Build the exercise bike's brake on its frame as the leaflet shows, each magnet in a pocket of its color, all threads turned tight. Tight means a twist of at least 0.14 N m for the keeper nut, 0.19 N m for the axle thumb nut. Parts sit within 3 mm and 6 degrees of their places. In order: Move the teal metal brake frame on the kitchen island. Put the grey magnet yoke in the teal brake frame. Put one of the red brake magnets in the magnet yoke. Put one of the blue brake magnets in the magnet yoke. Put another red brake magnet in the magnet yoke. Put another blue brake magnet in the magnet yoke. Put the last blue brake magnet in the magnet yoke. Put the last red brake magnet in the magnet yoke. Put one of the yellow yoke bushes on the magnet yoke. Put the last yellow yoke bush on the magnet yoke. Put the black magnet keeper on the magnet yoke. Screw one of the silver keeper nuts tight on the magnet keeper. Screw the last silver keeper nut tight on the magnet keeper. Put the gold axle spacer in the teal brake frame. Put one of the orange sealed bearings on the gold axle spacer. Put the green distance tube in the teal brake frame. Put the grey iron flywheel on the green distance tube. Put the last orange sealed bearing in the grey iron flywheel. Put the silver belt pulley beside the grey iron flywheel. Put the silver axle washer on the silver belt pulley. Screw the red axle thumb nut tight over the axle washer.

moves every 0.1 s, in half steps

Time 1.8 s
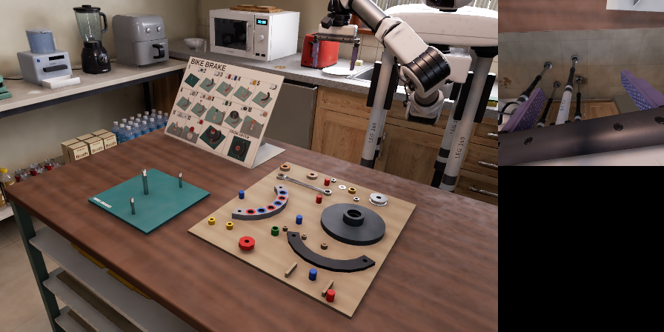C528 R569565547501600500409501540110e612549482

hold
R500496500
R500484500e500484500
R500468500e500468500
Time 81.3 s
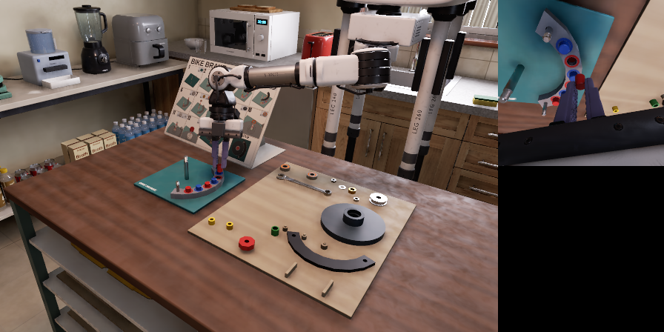C528 R482617470496595471599499484012e571546464

R486528522
R494528507501502502500
R499520503
R500510500
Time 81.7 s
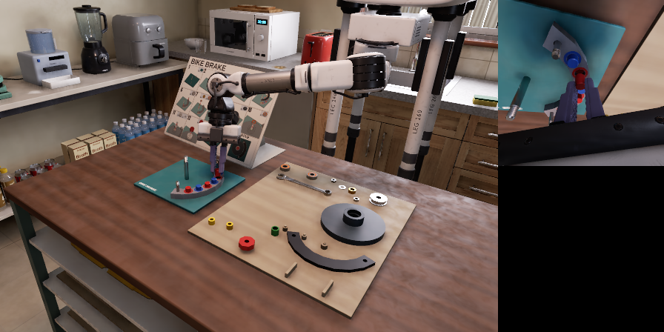C528 R481622472496596471599499483012e569549464

hold
R500500500
hold
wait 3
R500502500
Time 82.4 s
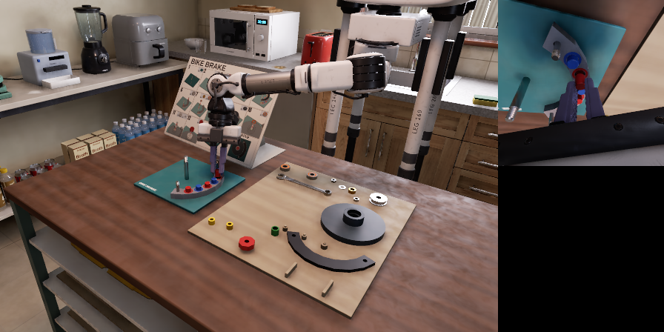C528 R481622472496596471599499483012e569549464

R500506500
R500510500
R500512500
R501512502
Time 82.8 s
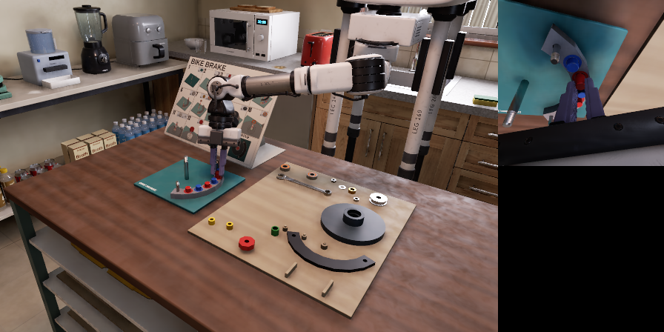C528 R481624472496596471599499483012e569550464

R500500500
hold
hold
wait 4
R501500502
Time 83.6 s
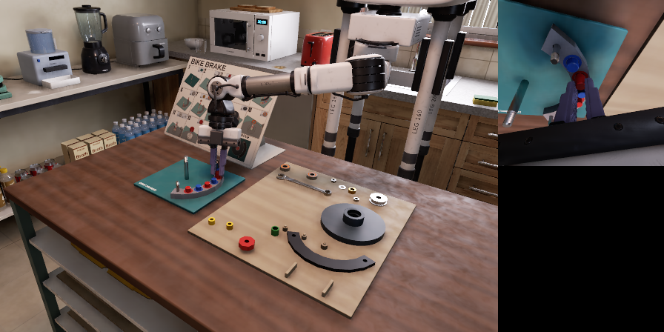C528 R481624472496596471599499483012e569550464

hold
hold
R501502502
hold
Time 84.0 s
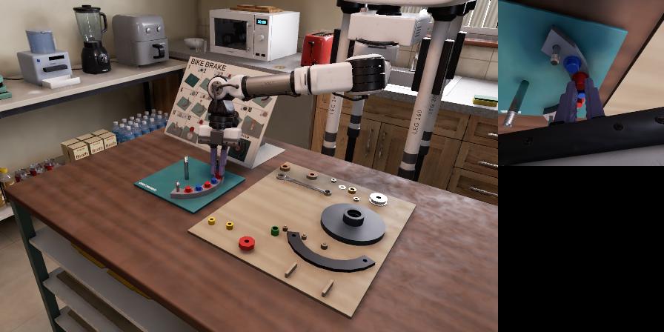C528 R481624472495596471599499483012e569550464

R500504500
R500506500
R500508500
R500508500
